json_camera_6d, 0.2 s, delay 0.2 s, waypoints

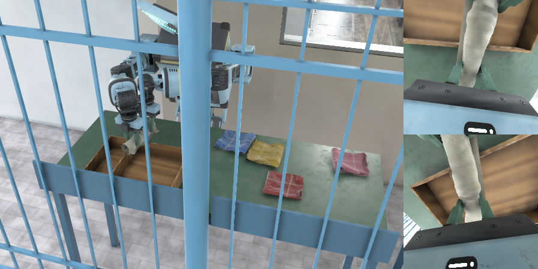R -289 30 1781, 1 80 60, 91 24 -33, 35. L -242 -29 1868, -5 87 50, -91 -24 34, 36. Base. Camera 1170, 0 -82 -58
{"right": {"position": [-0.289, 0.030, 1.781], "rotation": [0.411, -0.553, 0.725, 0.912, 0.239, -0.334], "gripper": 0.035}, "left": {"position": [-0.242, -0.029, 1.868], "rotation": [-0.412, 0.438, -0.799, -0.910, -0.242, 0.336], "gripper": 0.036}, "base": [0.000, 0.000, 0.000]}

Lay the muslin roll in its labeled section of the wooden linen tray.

{"right": {"position": [-0.289, 0.030, 1.782], "rotation": [0.407, -0.558, 0.723, 0.913, 0.238, -0.330], "gripper": 0.025}, "left": {"position": [-0.242, -0.028, 1.868], "rotation": [-0.402, 0.436, -0.805, -0.914, -0.239, 0.327], "gripper": 0.028}, "base": [0.006, -0.017, 0.012]}
